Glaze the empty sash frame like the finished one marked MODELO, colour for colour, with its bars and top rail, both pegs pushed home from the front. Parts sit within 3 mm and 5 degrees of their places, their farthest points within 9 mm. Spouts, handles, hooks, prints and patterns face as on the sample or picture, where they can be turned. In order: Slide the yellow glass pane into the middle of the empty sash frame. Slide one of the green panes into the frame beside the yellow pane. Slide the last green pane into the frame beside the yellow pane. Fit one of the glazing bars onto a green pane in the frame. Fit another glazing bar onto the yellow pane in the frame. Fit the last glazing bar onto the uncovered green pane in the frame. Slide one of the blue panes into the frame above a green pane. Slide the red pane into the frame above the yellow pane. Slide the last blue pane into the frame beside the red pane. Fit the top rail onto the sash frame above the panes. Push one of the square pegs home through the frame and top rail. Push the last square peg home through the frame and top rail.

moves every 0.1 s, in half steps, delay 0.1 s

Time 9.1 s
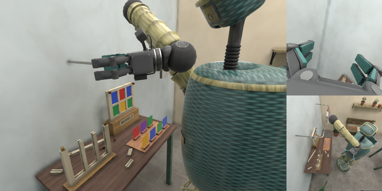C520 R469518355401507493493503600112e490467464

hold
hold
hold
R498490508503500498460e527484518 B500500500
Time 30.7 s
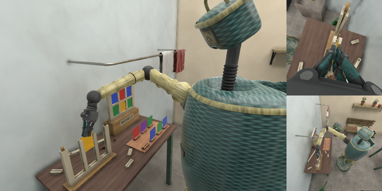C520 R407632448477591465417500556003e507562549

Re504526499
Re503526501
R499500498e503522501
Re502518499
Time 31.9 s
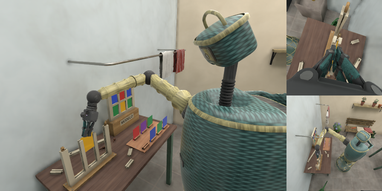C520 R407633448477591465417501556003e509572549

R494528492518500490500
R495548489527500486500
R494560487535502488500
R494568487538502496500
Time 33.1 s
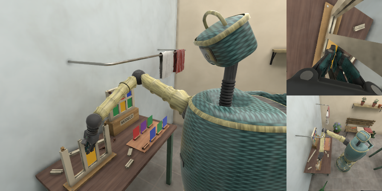C520 R407663446469595509422470554005e488568534

R495516493
hold
hold
R495506493499498503516
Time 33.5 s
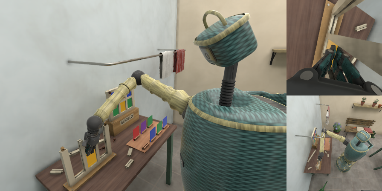C520 R407665446469595509422469554005e488568534

hold
hold
R501498502
R504492502
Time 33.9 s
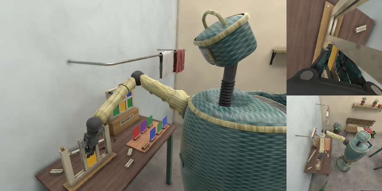C520 R407665445468594509422469554022e487569534

R506482498
R519466489
R539452476
R559452466498500501500
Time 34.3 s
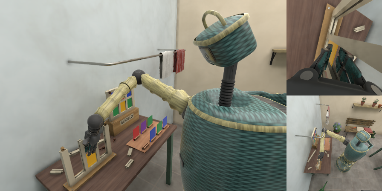C520 R411659443468594508422469554022e490566535

R575464465494498502500
R585488485487498502513
R585516517477498501500
R577534542473496504500
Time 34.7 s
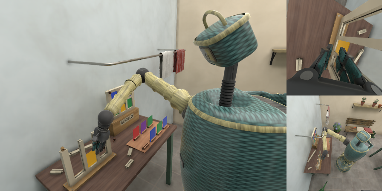C520 R426655439466594501422471555028e496565539

R566544557476496507500
R554548565481496508500e630568568
R544554571486496512500
R536556580491498516500
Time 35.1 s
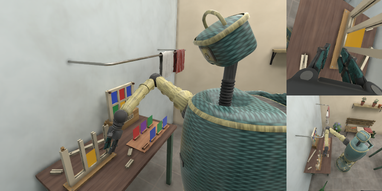C520 R440664452461591485421476557035e523580557

R530554589497498517500
R528546590500496517500
R531532588500496517500
R536520587502496518500
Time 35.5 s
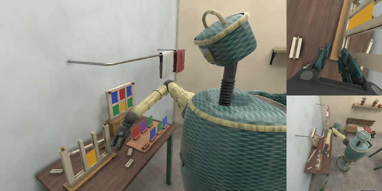C520 R447676475448583481424466556035e562601566

R540508586504494517500e652564492
R544496589506494515500e649552480
R551484589506494513500
R557474582504492509500
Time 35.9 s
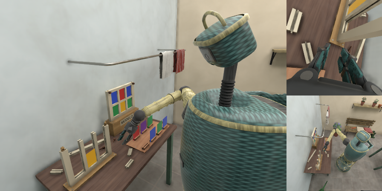C520 R455676492440578481426456551035e588611564

R562466579501492504500
R564462575497492499500
R567458568494492495500
R569454562489492491500
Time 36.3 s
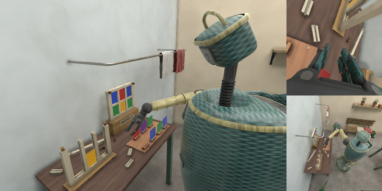C520 R469668510440576477424455547035e617617555

R575460560486492487500
R581470558485494486500
R585480556485498486500
R588488554484500484500
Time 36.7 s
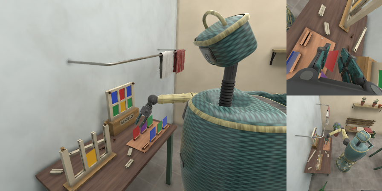C520 R487660524447578466419466547035e635618546

R591496551484502484500
R593502550483502483500
R593506547483502483500
R592508548483502483500
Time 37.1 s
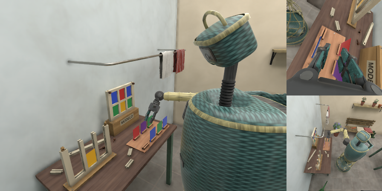C520 R507660536456579458417481552035e649619536

R587510545486504483500
R579512538488504482500
R560510527490502485500
R537506518493502490500
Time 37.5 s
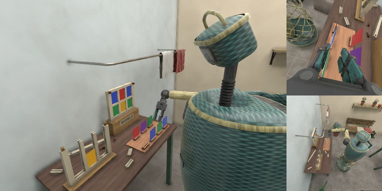C520 R526662545463579451417496555035e658618529

R517504510
hold
hold
hold
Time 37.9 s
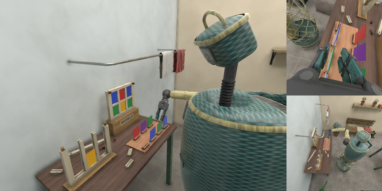C520 R529663547465579449417499556035e660617527

hold
R504508502
R506518505499500498500
R505528507
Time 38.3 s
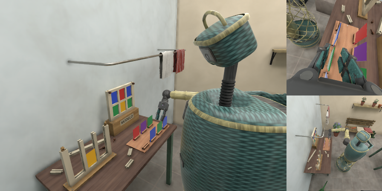C520 R530664548465579449417500556035e660617527

R503536505
R502532503
R502522499
R501512497
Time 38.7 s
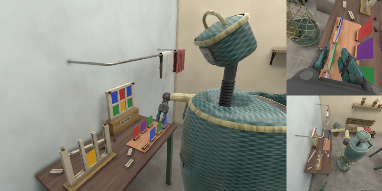C520 R530671549466579449417500556035e659619527

hold
hold
R500498500500500500465
hold
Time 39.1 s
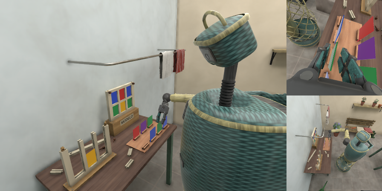C520 R530672549466579449417500556035e659619527

hold
hold
hold
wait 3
R499486498e499488503
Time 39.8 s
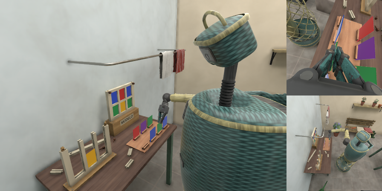C520 R530672549466579449417500556003e659619527

R496468498
R483446497502500496500
R468428496504498492500
R447420493508496490500
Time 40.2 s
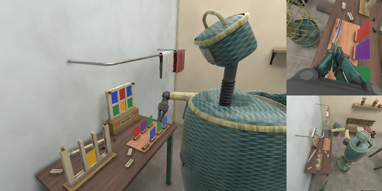C520 R529665549466579449417501556003e658616529

R430420490510496486500
R422422486509496484500
R419426481508498487500e419456563
R420430472508498490500
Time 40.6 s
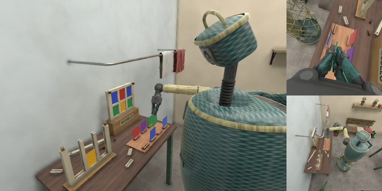C520 R515648546477586454416506554003e645607541

R419434461504498492500
R417440450
R419446442
R422450432496500505500e432492532
